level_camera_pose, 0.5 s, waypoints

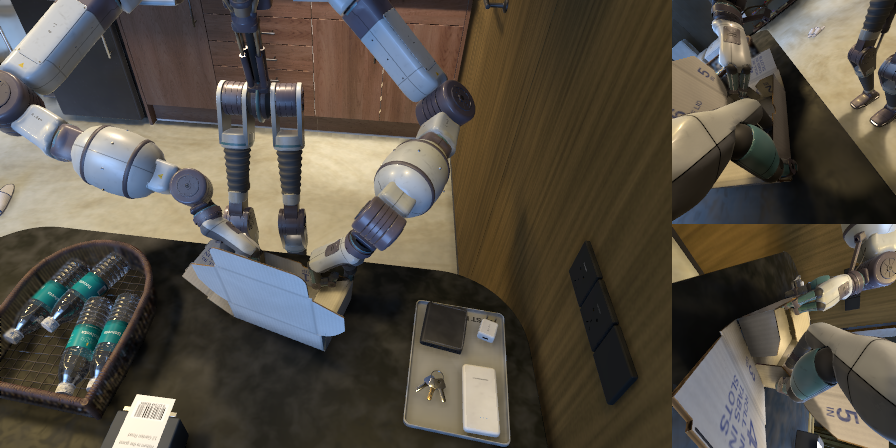R -229 849 654, -11 76 -64, 98 -1 -18, 0, tips 22 49 153, 25 66 154, 9 56 78. L -1 872 686, 13 99 -1, 99 -13 -9, 13, tips 27 -38 155, 22 -89 156, 9 -55 92. Base. Camera 910, 0 70 72, 100 0 0
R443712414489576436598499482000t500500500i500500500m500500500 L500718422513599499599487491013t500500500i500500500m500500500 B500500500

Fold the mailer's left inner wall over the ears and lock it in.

R443713413489576436598500482000t505523491i504478491 L500717422514599499598486488000t497475491i504526492m500500497
